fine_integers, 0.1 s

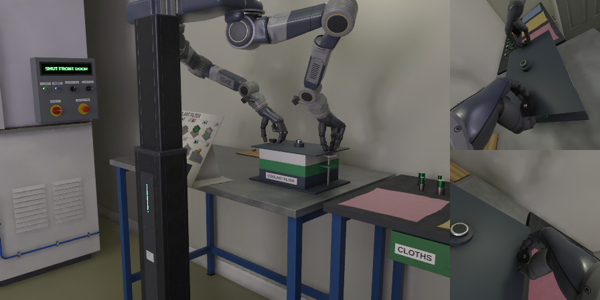R 403 -323 1017, 0 0 -100, 99 -17 0, 23, tips 15 27 124, 23 65 125, 6 65 126, -10 43 56, -22 42 51. L 398 -52 1016, 0 0 -100, -36 93 0, 46, tips 15 -16 124, 24 -77 125, 6 -77 125, -10 -40 66, -22 -39 59. Base. Camera -881 -1180 1270, 66 73 -17, 74 -67 -1
40315,-32284,101691,24035,20196,60,2307,1475,2703,12446,2292,6508,12503,592,6512,12558,-1016,4296,5585,-2204,4220,5062,39836,-5238,101581,5671,-30850,-10,4595,1481,-1627,12415,2388,-7750,12516,648,-7695,12520,-979,-4016,6561,-2157,-3884,5930,0,0,0

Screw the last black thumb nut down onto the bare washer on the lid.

40438,-32291,101710,26211,17302,45,761,1921,5649,11347,2162,5360,12157,594,5159,11956,-1030,4320,5574,-2146,4171,5105,39902,-5220,101601,5673,-30848,-10,4588,1488,-1605,12417,2357,-7756,12538,650,-7746,12519,-984,-4009,6551,-2140,-3893,5929,2,-2,0
